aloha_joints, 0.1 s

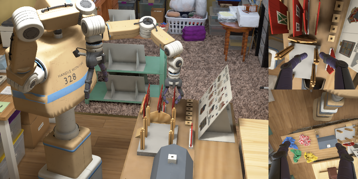R joints 158 18 -126 93 -84 61 57, 336 -233 535, 0 0 -100, 0 100 0, 126, tips 0 -74 146, 0 74 147. L joints 97 40 -119 76 -68 13 -30, 435 381 173, -3 -2 -100, 92 40 -4, 33, tips 0 25 146, 0 -24 146. Torso joints 620. Base. Camera 983 -1337 1181, -36 81 -46, 92 40 -1
[1.696, 0.699, -2.078, 1.329, -1.185, 0.221, -0.518, 0.26, 0.000, 0.025, 0.146, 0.000, -0.024, 0.146, 2.753, 0.317, -2.199, 1.631, -1.471, 1.067, 0.994, 1.00, 0.000, -0.074, 0.146, 0.000, 0.074, 0.147, 0.620, 0.000, 0.000, 0.000]

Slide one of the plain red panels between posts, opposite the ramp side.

[1.680, 0.773, -2.134, 1.266, -1.148, 0.249, -0.717, 0.26, 0.000, 0.026, 0.146, 0.000, -0.025, 0.146, 2.753, 0.314, -2.200, 1.629, -1.472, 1.068, 0.992, 1.00, 0.000, -0.074, 0.146, 0.000, 0.074, 0.147, 0.620, 0.000, 0.000, 0.000]
